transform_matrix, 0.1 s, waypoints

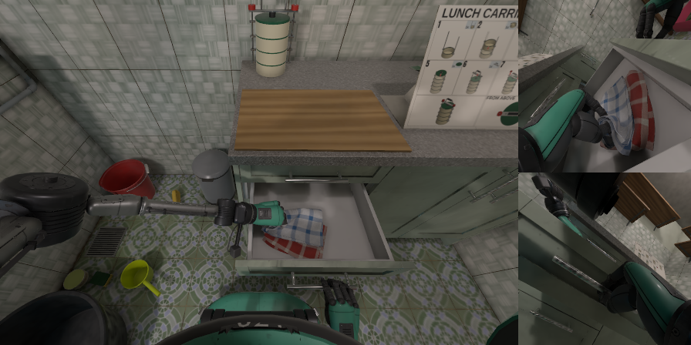R 215 -197 644, 84 0 -54, 54 -1 84, 0, tips 15 45 122, 21 51 125, 4 46 123, -12 48 123, -27 59 110. L 395 -68 671, 26 -32 -91, 4 95 -32, 0, tips 15 -39 123, 17 -55 125, 6 -45 63, -10 -43 56, -22 -42 51. Base. Head 0 45. Camera 134 1 1289, 61 0 -79, 0 -100 0
right matrix: 0.001 0.535 0.845 0.215 1.000 -0.005 0.002 -0.197 0.005 0.845 -0.535 0.644; gripper: 0.000; thumb: 0.015 0.045 0.122; index: 0.021 0.051 0.125; middle: 0.004 0.046 0.123; ring: -0.012 0.048 0.123; little: -0.027 0.059 0.110
left matrix: -0.966 0.036 0.256 0.395 -0.050 0.946 -0.322 -0.068 -0.254 -0.324 -0.912 0.671; gripper: 0.000; thumb: 0.015 -0.039 0.123; index: 0.017 -0.055 0.125; middle: 0.006 -0.045 0.063; ring: -0.010 -0.043 0.056; little: -0.022 -0.042 0.051
base: 0.000 0.000 0.000
head: 0.000 0.786

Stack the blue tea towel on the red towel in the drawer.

right matrix: 0.003 0.532 0.846 0.215 1.000 -0.005 0.000 -0.199 0.005 0.846 -0.532 0.645; gripper: 0.001; thumb: 0.018 0.073 0.107; index: 0.019 0.026 0.112; middle: 0.004 0.044 0.121; ring: -0.012 0.047 0.122; little: -0.026 0.058 0.110
left matrix: -0.966 0.037 0.256 0.392 -0.049 0.946 -0.321 -0.069 -0.253 -0.323 -0.912 0.671; thumb: 0.016 -0.050 0.119; index: 0.018 -0.045 0.121; little: -0.021 -0.041 0.051
